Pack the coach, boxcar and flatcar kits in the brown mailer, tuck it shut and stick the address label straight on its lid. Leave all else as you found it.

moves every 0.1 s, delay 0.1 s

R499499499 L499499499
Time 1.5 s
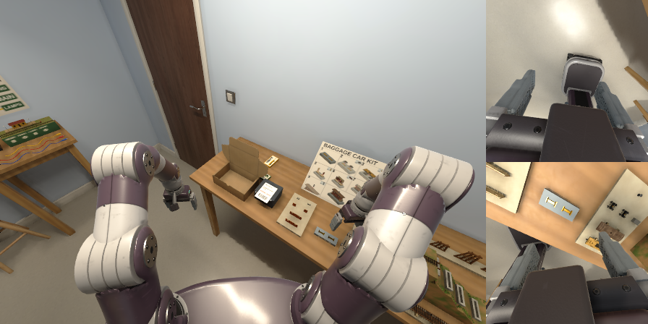C544 R603670327500600500600500505094e575557295 L432674350500600499600500506094e441563308

R499497499 L499497499
R500490499e500491500 L500491499e500492500
R500482499e500483500 L500482499e500483500
R500476499e499478500 L500475499e500478499
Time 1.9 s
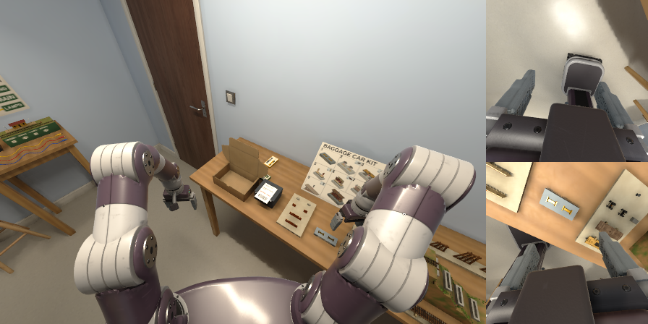C544 R603669327500600500600500505094e575558294 L432674350500600499600500506094e441564307

R499475498e499478499 L499475498e500478499
R499477498e499479500 L499478499e500479500
R499478499e500479500 L499479499e500480501
R499479500e500480501 L500479499e500480500
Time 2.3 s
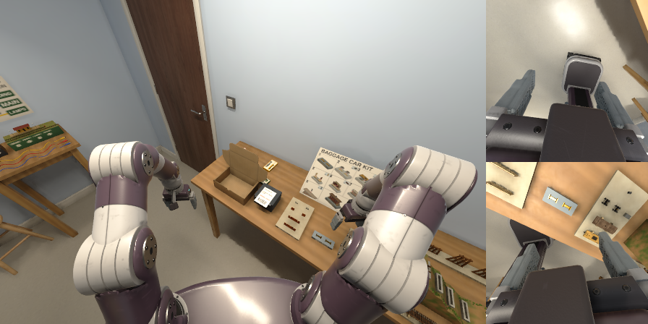C544 R603668327500600500600500505094e575557294 L432673351500600499600500506094e441563307

R500479499e500480500 L500479499e500480500
R500483498e501482502 L500483499e500482502
R499490499e503488503 L499491498e499488504
R499497499
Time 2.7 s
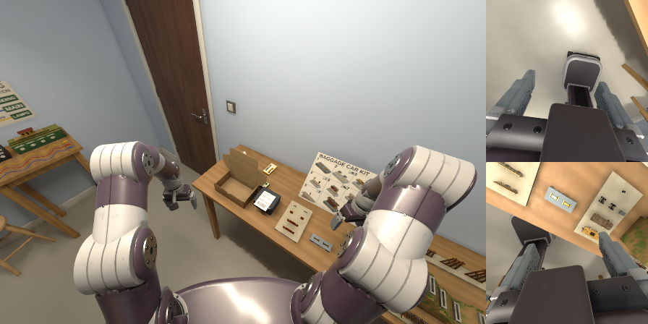C544 R603669327500600500600500505094e575557294 L432674351500600499600500506094e441563307

hold
hold
L500498499
L500498499500500500482
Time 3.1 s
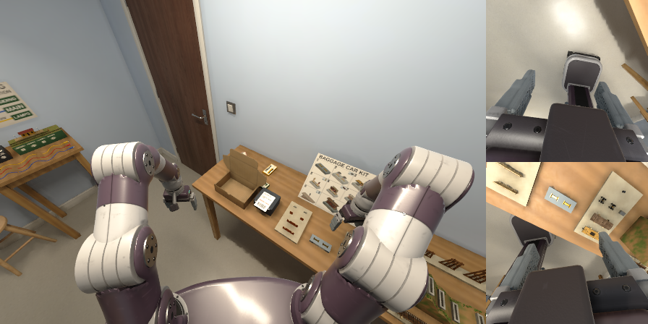C544 R603670327500600500600500505094e575557295 L432675350500600499600500506094e441563307

L499490499
L499478499501500500500
L500466499
L500457498
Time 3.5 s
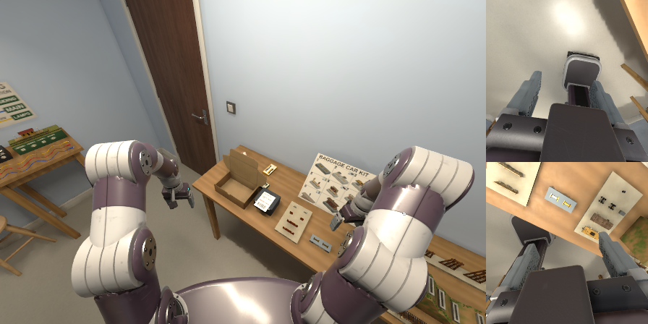C544 R603670327500600500600500505094e575557295 L432668350500600500600500506076e441560305

L500460498
L499469499
L499482499500500499500
hold
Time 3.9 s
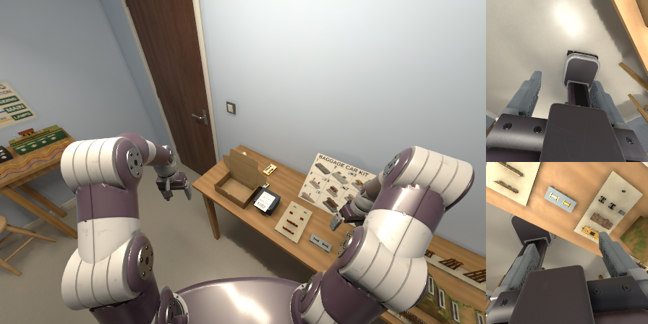C544 R603670327500600500600500505094e575557295 L432653351500600500600500506076e442552297

L499499499500500500500
hold
hold
B503501497
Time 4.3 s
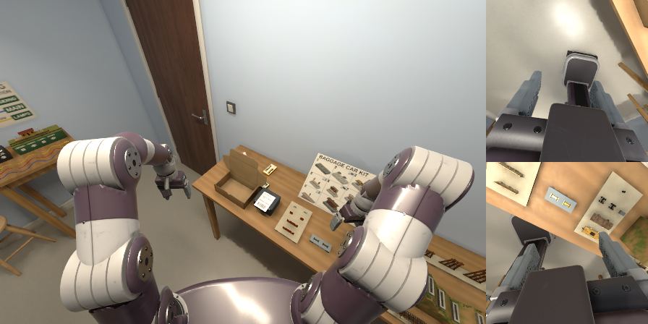C544 R603670327500600500600500505094e575557295 L432653351500600500600500506076e443552296

B509504490
B518509481
B527513472
B535515464
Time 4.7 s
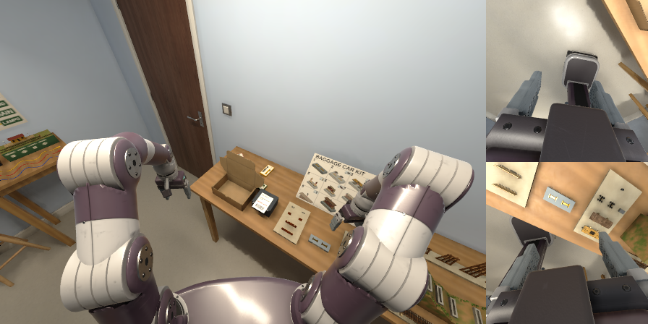C544 R602670328499600500600501505094e574557297 L432652351500600501600500506076e442552297

B543518456
B549521450
B554523444
B559524439
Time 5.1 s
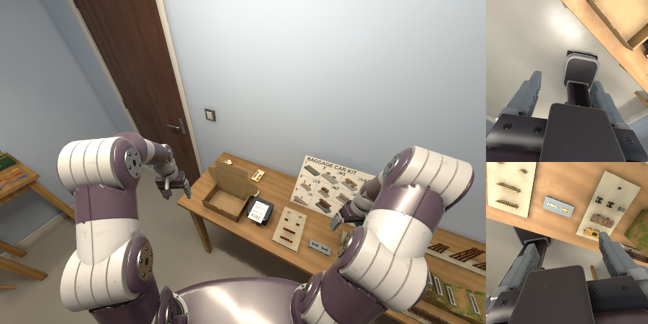C544 R603670327500600500600500505094e576557295 L432653351500600500600500506076e443552293

B561525437
B562526436
B563526435
B562525436
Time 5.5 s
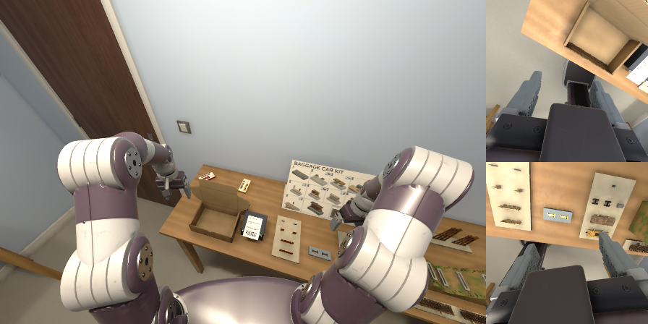C544 R603670327500600500600500505094e576557294 L432653351500600500600500506076e444552292

B560524438
L502498498 B557523441
B552522446
B546520453
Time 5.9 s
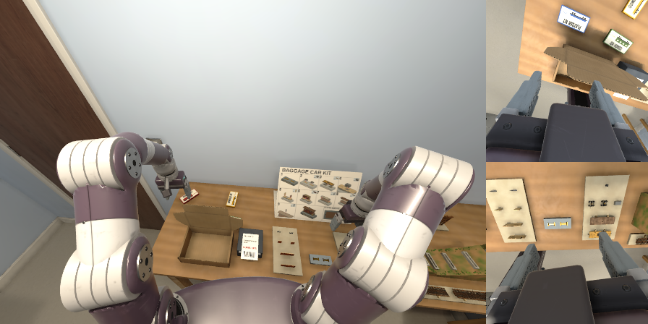C544 R603670326500600500600500505094e576557294 L433653350500600500600500506076e443552295

B539517459
B531514467
B523510477
B514506486
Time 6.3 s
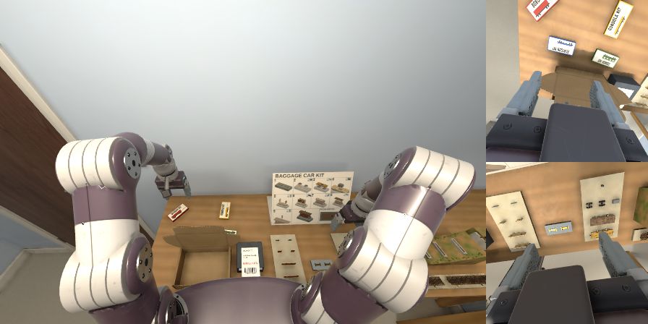C544 R603670326500600500600500505094e576557293 L433653350500600500600500506076e444552293

B506503494
hold
hold
hold
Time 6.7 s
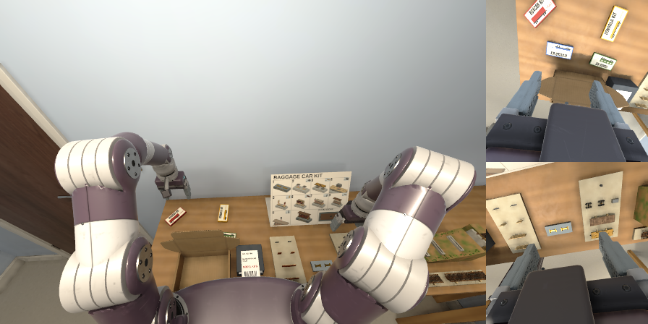C544 R603670326500600500600500505094e575557294 L432652350500600500600500506076e443552296

hold
hold
hold
hold
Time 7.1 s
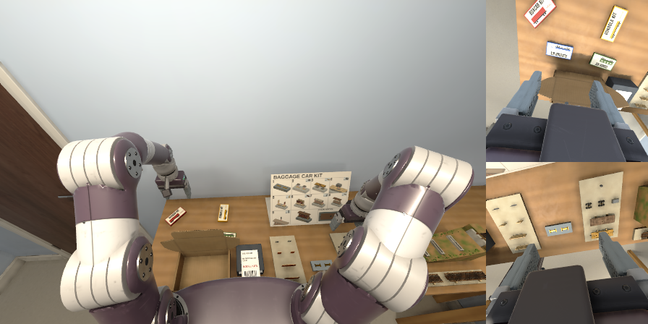C544 R603670327500600500600500505094e575557295 L432653351500600500600500506076e443552296

hold
L505505497500496500500
L511512497500491500500
L516517497500487500500
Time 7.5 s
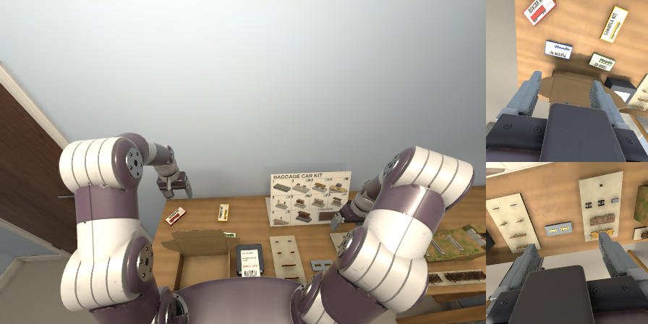C544 R603670327500600500600500505094e575557295 L434654350500600500599500510076e443552297

L519520497500484500500
L520521496500483499500
L520520496501483499500
L521519497501482499500
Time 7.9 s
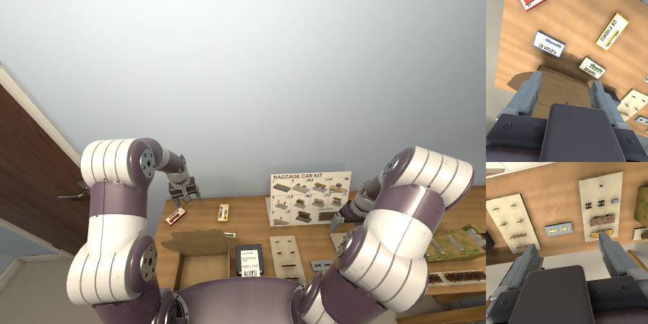C544 R603670327500600500600500505094e575557295 L442663349500600500594500534076e446555300

L521519497500482499500
L522519497500483500500
L522519498501483500500
L522519498501482499500
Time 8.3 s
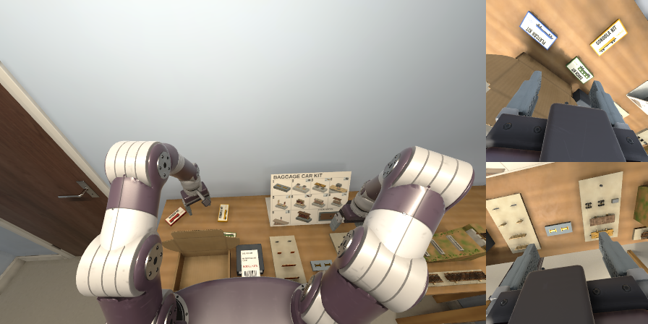C544 R603670327500600500600500505094e575557295 L452672349499600500582501558076e451559305

R499499499 L521520496500482499500
L519520495500483499500
L518521494501483499500
L517522492501483499500
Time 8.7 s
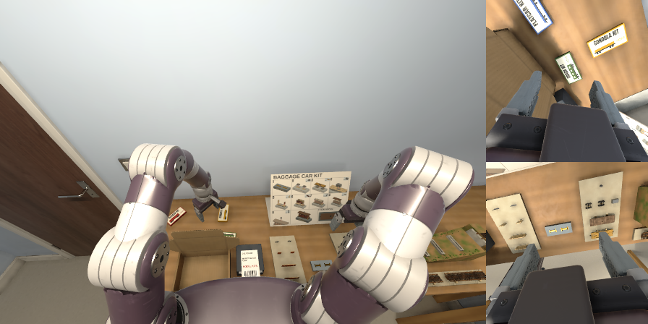C544 R603670327500600500600500505094e575557295 L461681347500600500563500578076e457565309

L516523491500483499500
L515523491500482499500
L514524491500482500500
L513524491501483500500
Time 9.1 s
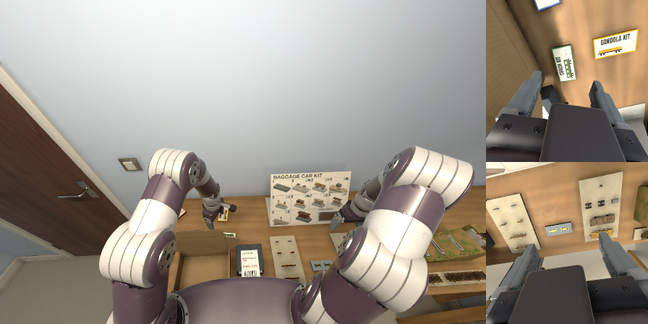C544 R603670327500600500600500505094e575557295 L468692344500600499540501592076e462571313

L512524490501483499500
L512524489500483499500
L511523490500484499500
L508520493501487499500
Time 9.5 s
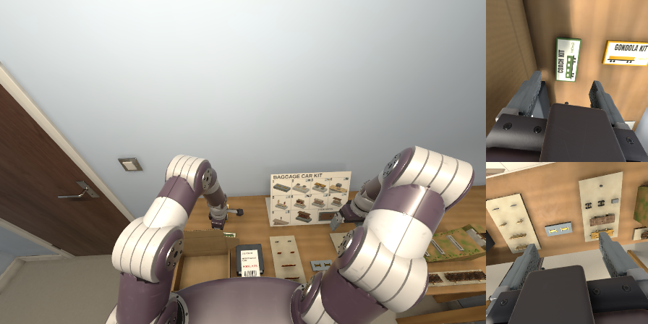C544 R603670327500600500600500505094e575557295 L474703340500600500515501599076e467579316

L504515495501491500500
L501507497500496500500
hold
hold
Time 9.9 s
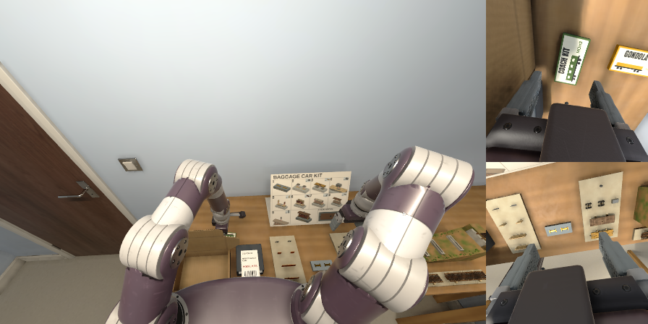C544 R603670327500600500600500505094e575557295 L476708339500600500503500600076e470585317

hold
L499500499
L499507500
L498519503500502500500
L498528504
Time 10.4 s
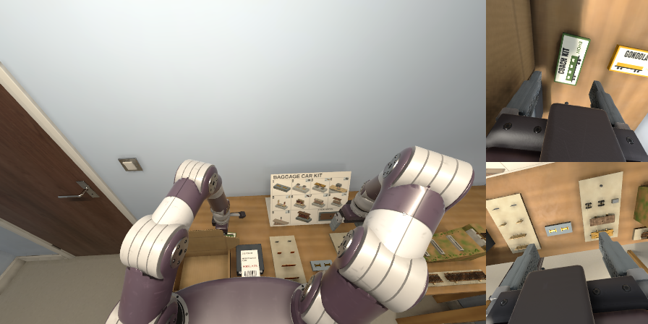C544 R603670327500600500600500505094e575557295 L476710339500600500504500600076e470586318

L498532502501502499500
L499531500501502499500
L499527499
L499520499
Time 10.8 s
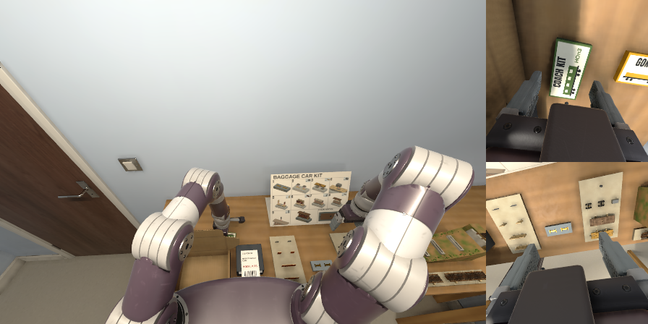C544 R603670327500600500600500505094e575557295 L476723340500600500507500600076e471598322

L499515499
L499509499
L500504499
hold
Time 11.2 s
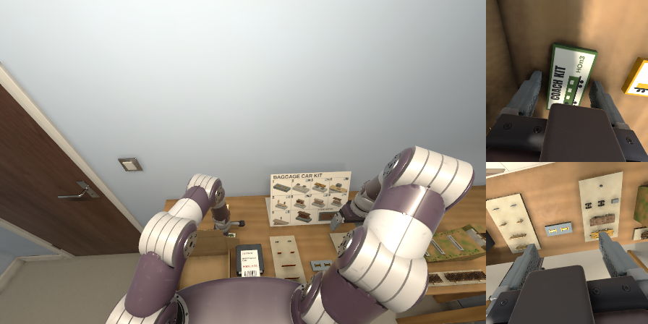C544 R603670327500600500600500505094e575557295 L476730340500600500507500600076e471605324

L499499499
L499499499500500500468
hold
hold
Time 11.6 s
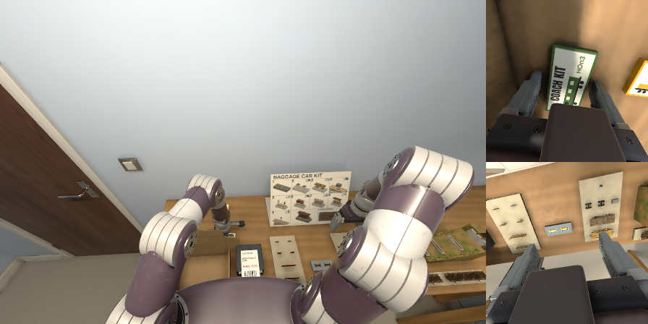C544 R603670327500600500600500505094e575557295 L476731340500600500507500600068e471605324

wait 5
L498498499
hold
hold
hold
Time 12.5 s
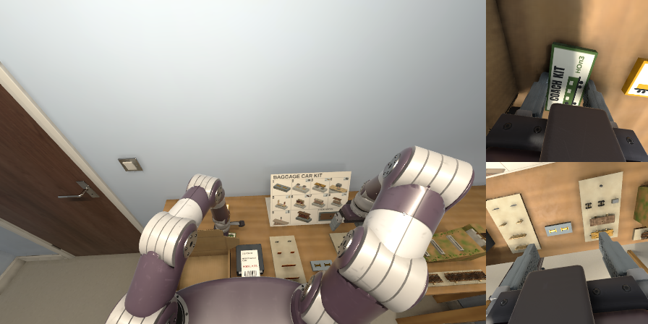C544 R603670327500600500600500505094e575557295 L475731340500600500507500600054e471605324

L503485500
L507470501
L513458503500499500500
L519452504500498500500
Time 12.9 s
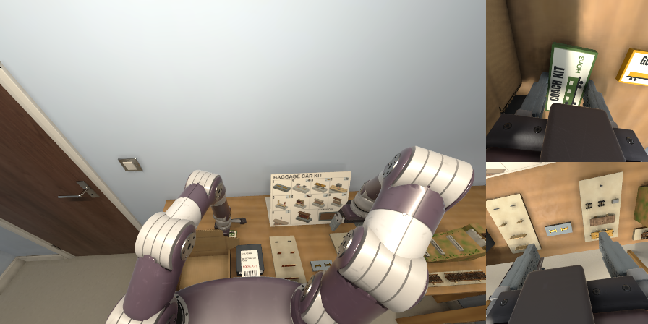C544 R603670327500600500600500505094e575557295 L478722341500600500507500600054e472599322

L523450503499498500500
L525450501499498500500
L526450499499498500500
L526451496499498500500
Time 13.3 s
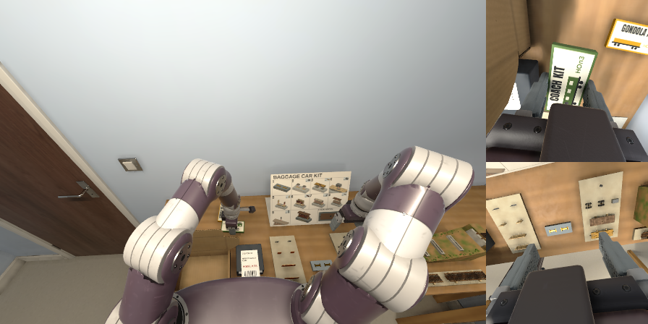C544 R603670327500600500600500505094e575557295 L488701342500600501504499600054e476582315

L526452489499498500500
L525453482500498499500
L521459470
L516466460499498500500
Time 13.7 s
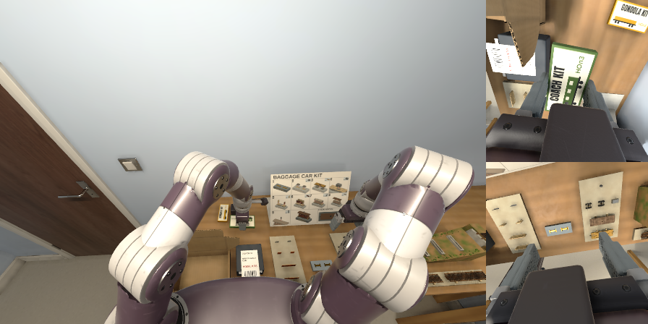C544 R602670327500600500600500505094e575557295 L499681337500600501501499600054e479567304

L507477452
L498487447499498500500
L487498447499498500500
L478508450499498500500
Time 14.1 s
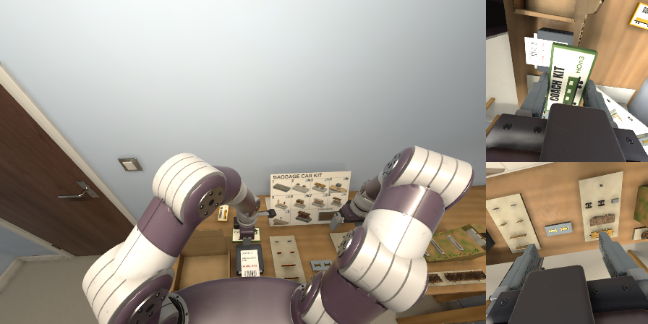C544 R602670327500600500600500505094e574557295 L501672317500600502498498600054e479556289

L470517457499498500500
L463522465499498500500
L458526477
L457527486
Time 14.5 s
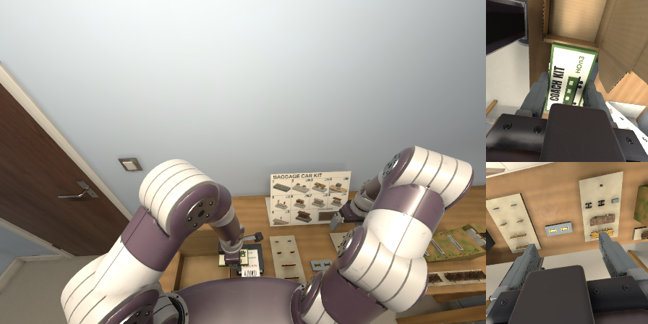C544 R603670327500600500600500505094e575557296 L488681300500600501495499600054e476555285

Re500499500 L462524492e484519512
L469520496
L471517499e482517510
L467520501
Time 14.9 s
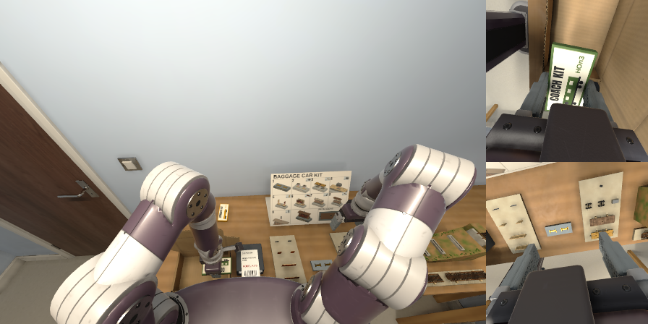C544 R603669327500600500600500505094e575556295 L473691296500600500495500600054e471563291

L461527503
L463529503
L473523503
L484515502
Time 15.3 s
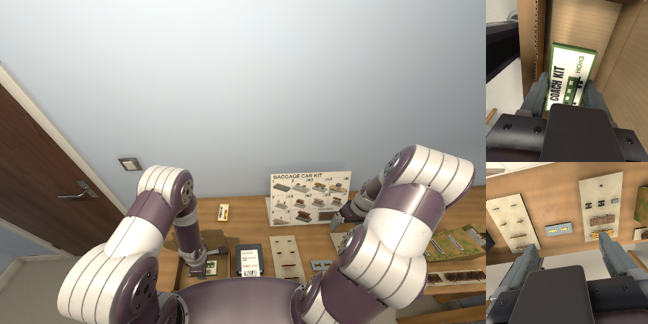C544 R603670327500600500600500505094e575557295 L458702297501600499495501600054e460574302

L493505500
L499500499
hold
hold
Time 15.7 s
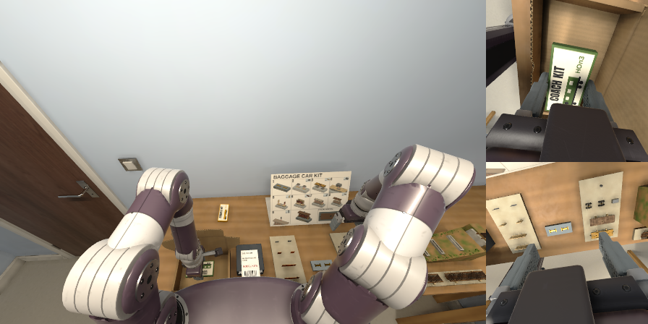C544 R603670327500600500600500505094e575557296 L456705298500600500495500600054e457578305

hold
hold
L499500500
L499500500
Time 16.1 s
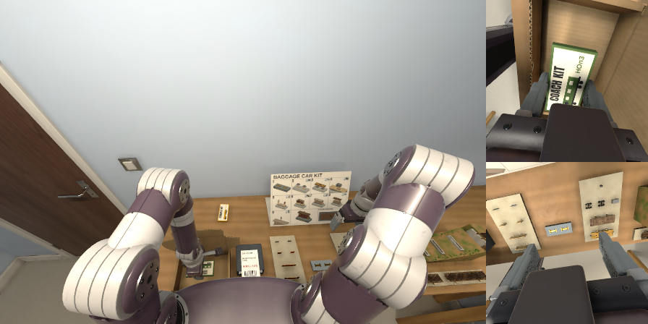C544 R603670327500600500600500505094e575557296 L456705298500600500495500600054e457578305

hold
hold
L499510500
L499522500
L499528501500500501500
